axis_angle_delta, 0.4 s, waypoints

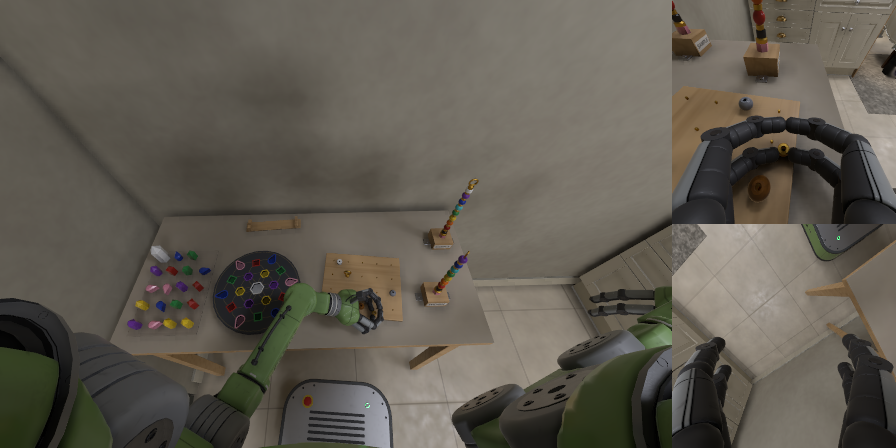R 300 -634 219, 0 0 -100, 51 86 0, 126, tips 18 -74 147, 18 74 147, -18 74 147, -18 -74 147. L 358 -107 28, 10 -84 -53, -99 -12 0, 0, tips 18 8 131, 18 -6 131, -18 -13 130, -18 12 130. Base. Camera 104 2 812, 58 4 -81, 6 -100 0

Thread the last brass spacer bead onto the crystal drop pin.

right position: 0.0 0.0 0.0
left position: 0.1 0.0 1.8; rotation: -0.17 -0.10 0.98 0.5; gripper: 0.0; thumb: 0.0 -0.2 -0.1; index: 0.0 0.3 -0.1; middle: 0.0 0.3 -0.1; ring: 0.0 -0.3 -0.1
base: 0.0 0.0 0.0
